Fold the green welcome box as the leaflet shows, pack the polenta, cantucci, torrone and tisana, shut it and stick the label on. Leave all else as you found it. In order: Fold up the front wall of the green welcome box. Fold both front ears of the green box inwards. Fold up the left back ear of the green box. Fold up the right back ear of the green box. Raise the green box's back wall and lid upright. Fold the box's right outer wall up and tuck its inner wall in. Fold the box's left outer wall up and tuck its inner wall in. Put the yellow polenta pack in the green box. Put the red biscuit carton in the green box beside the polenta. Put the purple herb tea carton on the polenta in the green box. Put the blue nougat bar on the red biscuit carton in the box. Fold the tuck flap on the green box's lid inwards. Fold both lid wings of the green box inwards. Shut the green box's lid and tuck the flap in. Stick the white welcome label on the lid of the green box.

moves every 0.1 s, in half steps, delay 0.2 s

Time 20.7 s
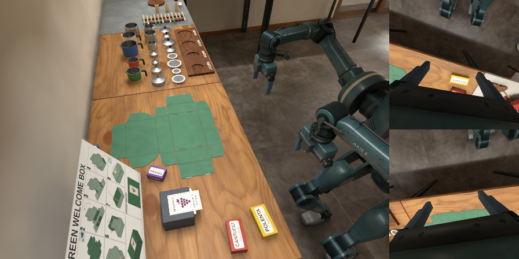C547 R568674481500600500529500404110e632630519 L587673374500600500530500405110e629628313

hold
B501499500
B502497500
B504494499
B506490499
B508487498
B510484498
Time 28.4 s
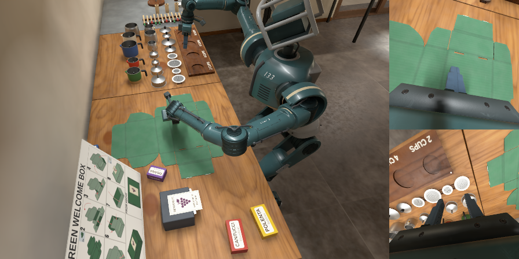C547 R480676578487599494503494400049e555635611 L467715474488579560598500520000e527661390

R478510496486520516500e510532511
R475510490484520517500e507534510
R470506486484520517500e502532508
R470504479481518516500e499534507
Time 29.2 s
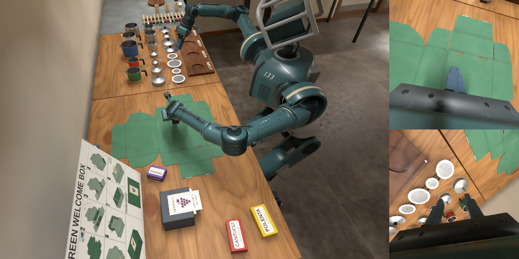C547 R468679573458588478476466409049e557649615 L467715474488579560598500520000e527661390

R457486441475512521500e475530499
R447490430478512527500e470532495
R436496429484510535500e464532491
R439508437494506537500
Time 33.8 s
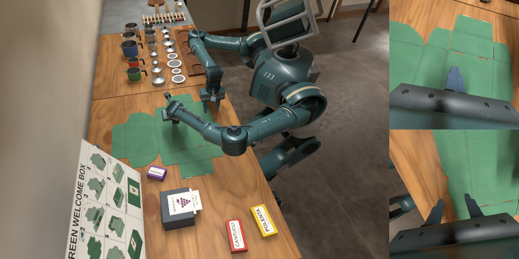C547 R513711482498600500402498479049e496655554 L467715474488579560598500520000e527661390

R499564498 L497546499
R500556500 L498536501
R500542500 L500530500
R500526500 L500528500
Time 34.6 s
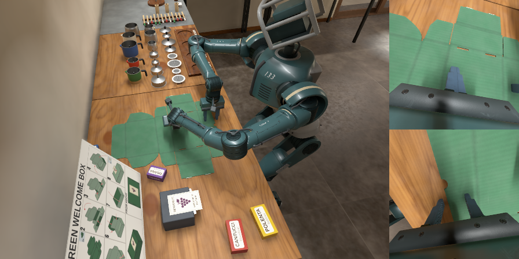C547 R513725481497600499402497480049e495663554 L466724474486578561598501521000e528667390

R496502500500500509500 L502538499
R487502497499500507500
R478504496
R469504496
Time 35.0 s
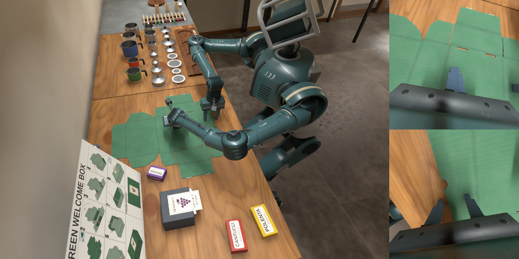C547 R513725481494600499402494479050e495663553 L466724474485577562598502521000e528667390

R469502496
R477488498
R479474497499500503500 L503540501
R480464496
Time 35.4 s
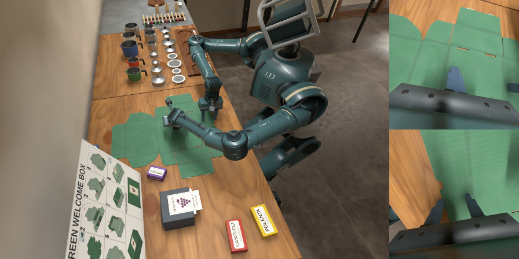C547 R510725481494600499402494479051e495663554 L466724474485577562598502521000e528668390

R478466496499502503500
R480478496
R483490497
R485496496499500503500
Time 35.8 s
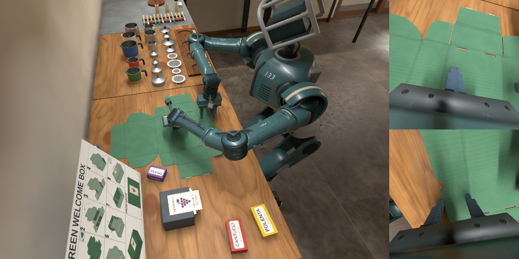C547 R509719481495600499402495479051e495660554 L466724474485577562598502522000e528668390

hold
hold
R503506501498500505500
R518516504498500510500
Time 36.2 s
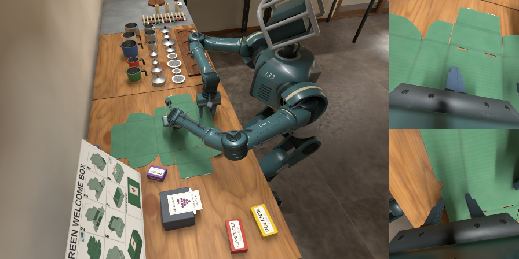C547 R508718480495600499402495479051e495659554 L466724474485577562598502522000e528667390

R518528504496500511500
R507532501496500511500
R486524498
R473506496
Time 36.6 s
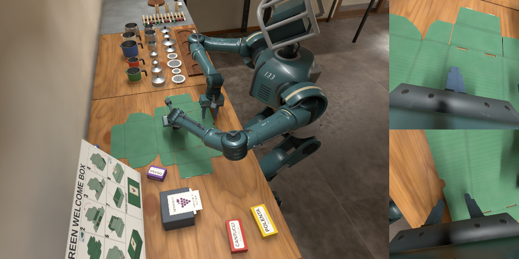C547 R511721481490599498403489479049e495660554 L465724474485577562598502522000e528667390

R471486496500500500500
R470468495
R462456492498502505500
R455452491496502511500
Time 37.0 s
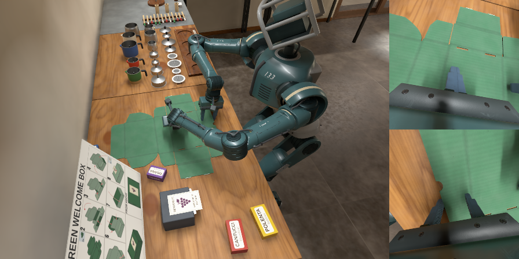C547 R509724481488599497403488479051e495661554 L465724474485577562598502522000e528667390

R444454490496500518500
R431460487496500522500
R428472487495500530500
R433482487493500535500
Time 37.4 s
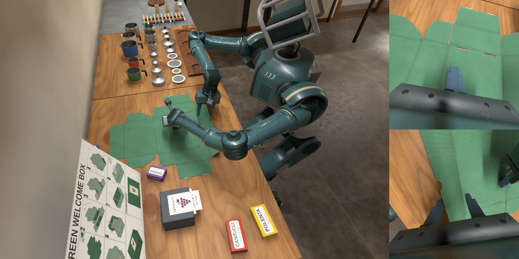C547 R505714480485599497403485479052e495656554 L465724473484577562597503522000e528667390

R443496488491500536500
R448506490491500536500
R458514492492500533500
R465520493494500528500e498504496
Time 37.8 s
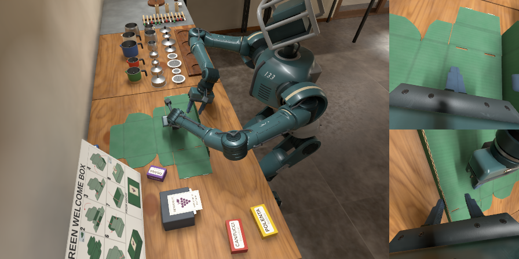C547 R490709477462592492410461481050e496653554 L465724473484577562598503522000e528667390

R473526496497500517500
R476530496499500507500
R480532496
R481536498
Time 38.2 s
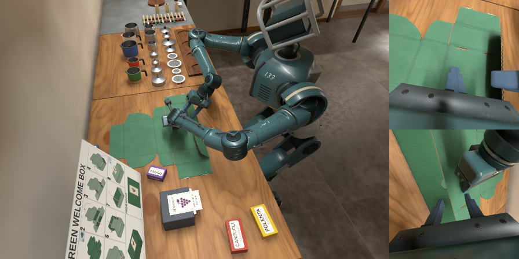C547 R483712475445582488419443483049e495654553 L465724473484577562598503522000e528668390

R483534497
hold
hold
hold
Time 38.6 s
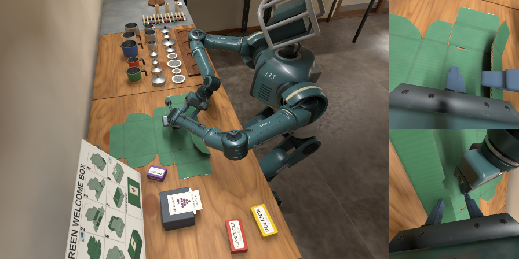C547 R482714475444582488420443483048e495655553 L465724473483577562597503522000e528668390

R488526499
hold
hold
hold
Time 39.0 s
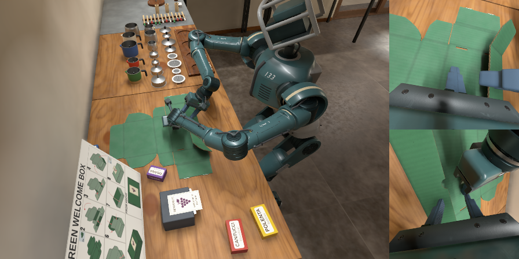C547 R481714475444582488420443483048e495656553 L465724473483577562597503522000e528668390

hold
R504504503500500496500 L508528503495502494540
R516488505501500488500 L507518501495502494540
R528476506504500482500 L505508502496502493540e494490510
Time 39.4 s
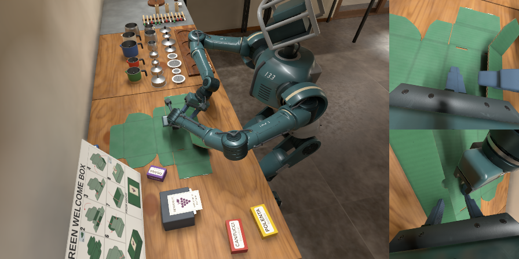C547 R481715475444582488420443483048e495656553 L465724473484577562597503522000e528668390

R535468507506502477500 L508496503497502495540
R535472507504500473500 L505488502498502496531
R535480507505500470500 L499476498
R534482510506500472500 L506456490493500499500
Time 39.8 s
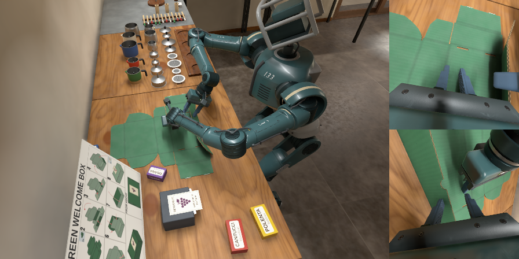C547 R486710476455589491413454482050e496652553 L465724474486579560598501521028e527666391

R537478511506500477500 L520440477487498500500
R532480524506500481500 L544448453471498496500
R524488539507500483500 L563466433457498495500
R513496552507502487500 L572472421450498494500e529412481
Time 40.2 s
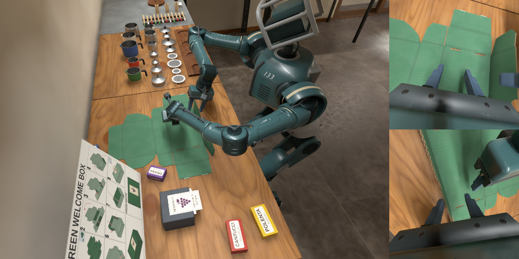C547 R494705478474596495406473480049e496650554 L467714471486582556598501522050e528659389

R507502559507502492500 L575474418448498495500e530412489
R505504560509502496500 L575474418448498495500
R504504561509500496500 L577474417448498495500
R503504559508500494500 L578478419454498494500
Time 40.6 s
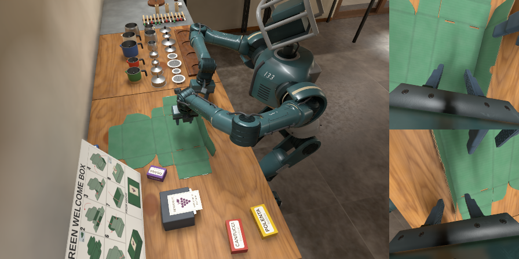C547 R498703488483599499404483480049e498650563 L482707456489596526597505522050e534640384

R504504561508502494500 L580486424462498495500
R504504556507502496500 L583500429473498496500
R504504552507500496500 L585512437485500496500e550488457
R504504545507500496500 L576518446e552498452
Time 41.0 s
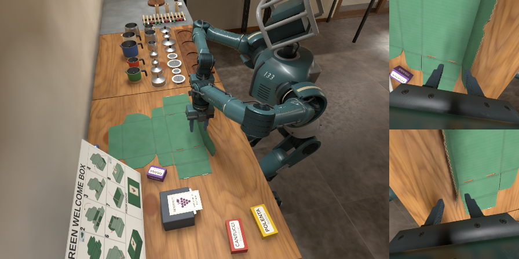C547 R499704501487599506403488479049e502651573 L499702439492599493597509521050e542629381

R502502535505502497500 L563518460499500498500
R500502518 L536512478
R501502506 L513506494
hold
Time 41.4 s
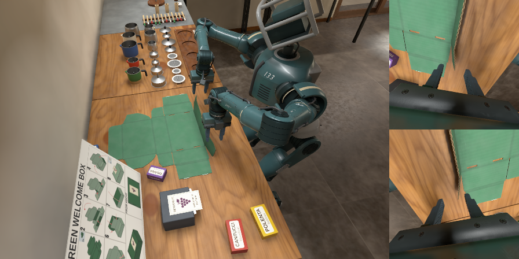C547 R499704511489599510402491480049e506652580 L515705427493599486597510521050e552628372

hold
R482512500502498495500 L488512499502498495500
R467524501502496490500 L479526499502496490500
R474536502503496492500e496510496 L484536499
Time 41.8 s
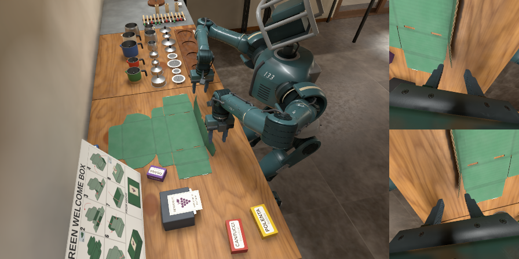C547 R499705512489599510402491480049e506652581 L516706427494599486597509521050e553629371

R489538501501498497500 L494538501501498497500
R497538499 L499536498
R499536498 L497534499
R500522500 L498520501
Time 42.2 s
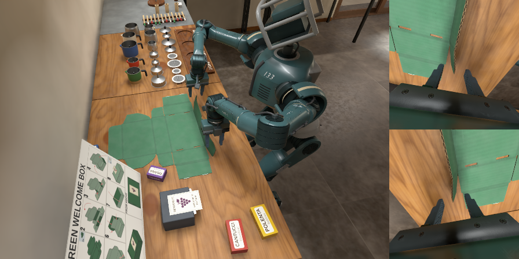C547 R495710512494599511403497477049e505654580 L514711426499599487597504523050e549632372

hold
hold
hold
R499500498500500500460 L500500500500502500460
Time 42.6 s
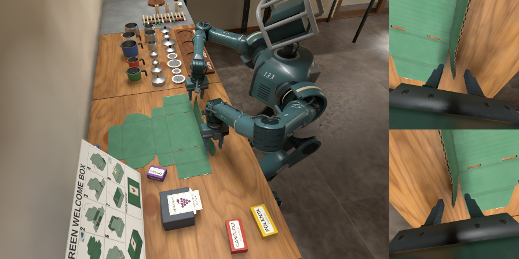C547 R495716512494599511403497477049e505657580 L513717426499599487597504524050e548635372

R500500500500500500460 L500500500500502500460
R500500500500500500460 L500500500500500500460
R500500500500500500465 L500500500500500500464
hold
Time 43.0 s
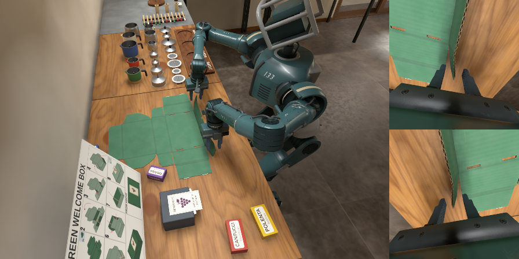C547 R494716512494599511403497478035e505657580 L513717426499599487597504523036e548635372

hold
hold
L504508503501500497500
hold
